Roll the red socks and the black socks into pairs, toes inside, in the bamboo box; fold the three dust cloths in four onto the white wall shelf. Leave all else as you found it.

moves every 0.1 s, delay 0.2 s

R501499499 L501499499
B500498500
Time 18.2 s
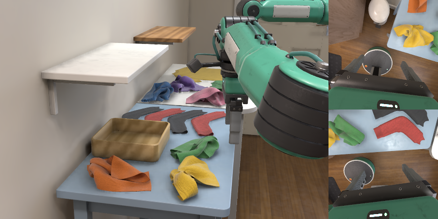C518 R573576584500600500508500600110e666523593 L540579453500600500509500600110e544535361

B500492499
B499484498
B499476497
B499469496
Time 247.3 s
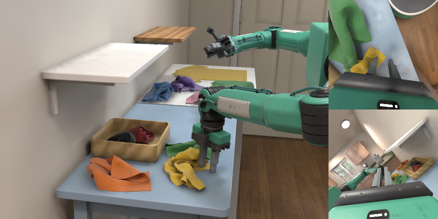C518 R547558622456488411420551532008e639563735 L535631513496600504564506423031e583561431

L502502498
L502502498500500500493
hold
L503502498500500500494
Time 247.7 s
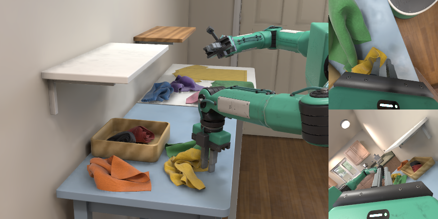C518 R547558622456488411420551532008e639563735 L535631512496600504564506423011e583561431

L503502497500500500494
L503502497
hold
hold
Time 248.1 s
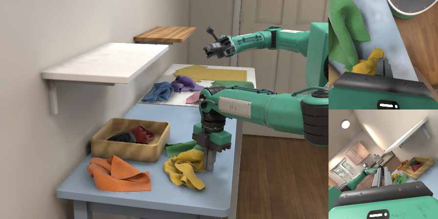C518 R547558622456488411420551532008e639563735 L536631512496600504564506423002e584561430

hold
R501501501501500501500 L501493499499499499500
R502502502502499503503 L501485498
R502502503503498504500 L501477499499499499500
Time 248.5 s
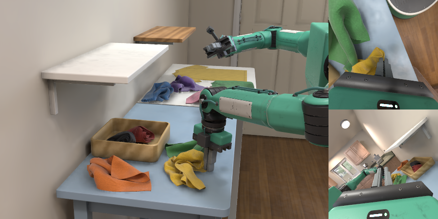C518 R547559622456488411420551532008e639563735 L536630512496600504565505424002e584561430

R502502504503498504500 L501474500499498499500
R502503504502498504500 L500471501500497499500
R502503503502498504504 L499469501501495498500
R502503503503499504500e500500500 L498466501501494498500e497489502
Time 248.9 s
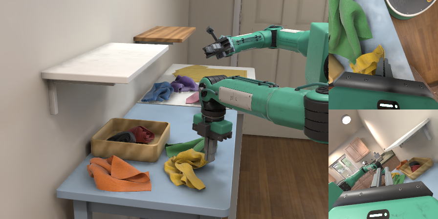C518 R547560624460489409416545532011e640562735 L536620511498600503567504426002e584559430

R502503503503499504500 L497463502501494498500
R502504503502498504500 L497460503501494498500
R501504502502498504503 L496459504501494498500
R501504502502498504500 L496458504501494498500
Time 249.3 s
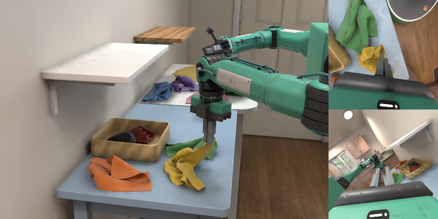C518 R548562625463490408413538531018e640562735 L534602512501600505574503433002e583555431

R501504502502498504500 L496457505502494498500
R502504502503499503500 L497456505502494498500
R502505501503499503504 L497456505501495497500e489484509
R502504501502498504500 L498457506501495497500
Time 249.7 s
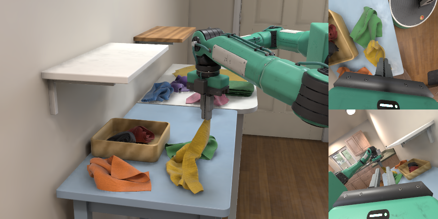C518 R548564626465491407411533530018e640562735 L532587514503600507579502439002e579551433

R501505502502498504500 L499457507501494498500
R501505502502498504500 L500457510502493498500
R501505501502498504504e497497500 L501454515503493498500
R501505501503499504500e498497500 L501450521504493498500
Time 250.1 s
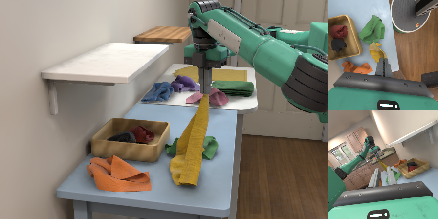C518 R548566627468492406408527529022e640563735 L532569517506599510584501446002e575544437

R502505501503499504500 L502451526504493498500
R502506501502498504500 L503453530504493498500
R501506501502498504504 L504457534505493498500e483477525
R501506501502498504500 L504466535505493498500e486477524
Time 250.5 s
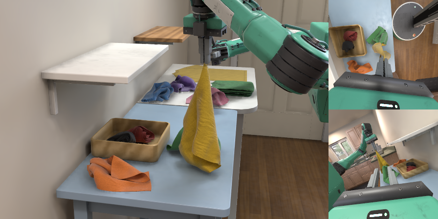C518 R548569627471494404406520527030e639562735 L532546530508598517590501456002e568535446

R502506501503498503500 L504475534504493498500
R502507501503498503500 L504485532504494498500
R501507500502499504504 L504492532503496499500
R501507500502499504500 L504496533503497500500
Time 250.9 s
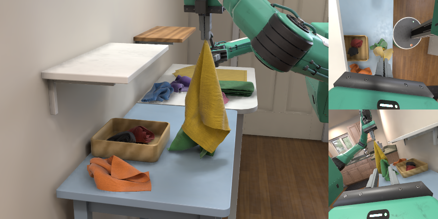C518 R548572628474496404404514525034e638563735 L533537544509597523593500464002e562527455

R501507501503498504500 L505496534503497499500
R501507501503498504500 L506496535503496499500e490492520
R501507500502498504504 L507497535503496499500e490491521
R501507500502499504500 L508497536503497500500e490492522
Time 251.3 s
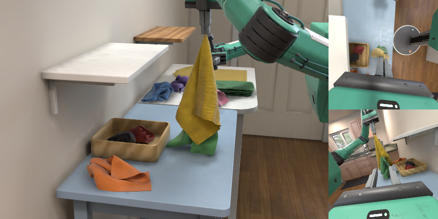C518 R548576628477498403403508523038e638564734 L535535559508596527595500469002e557524464

R501508500503499504500 L508496537503497500500e489493524
R501508500503498504500 L508497538503497499500e489493527
R501508500502498503504 L508497539503497499500e490492527
R501509500501499502500 L508498539503496499500e491492528
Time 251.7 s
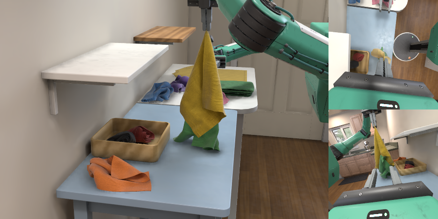C518 R548579628479499402402502521038e637565734 L537534573508595531596501473002e553520474

R501508500 L509498540503496500500e492492529
R501508499 L510499541503497500500e492494530
R500507499 L509498539503497500500e493494530
R500504499 L506499525e496497519
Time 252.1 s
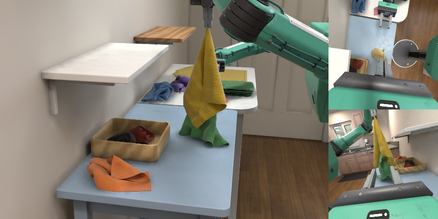C518 R548583629480500402402500520042e636566734 L541534591507594535597501478002e550516486

R501501499501500500503
hold
L501498497501500500500
hold
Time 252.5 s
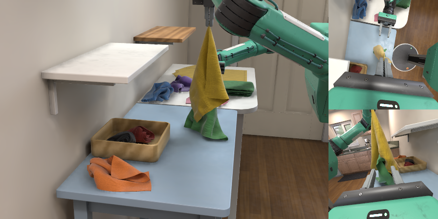C518 R548584629480500402402500520045e636567734 L542534597507593536598501479002e549515491

hold
hold
hold
hold
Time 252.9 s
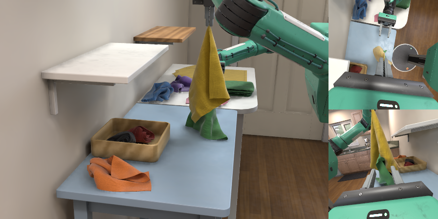C518 R548584629480500402402500520045e636567734 L542534597507593536598501479002e549515491

hold
hold
L501500497
hold
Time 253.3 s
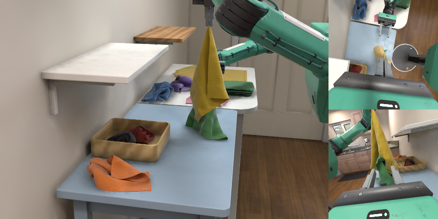C518 R548584629480500402402500520045e636567734 L542534597507593536598501479002e549515491

hold
hold
hold
hold
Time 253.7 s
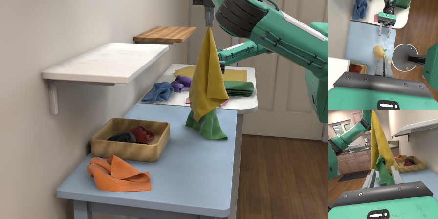C518 R548584629480500402402500520045e636567734 L542534597507593536598501479002e549515491

hold
hold
hold
hold
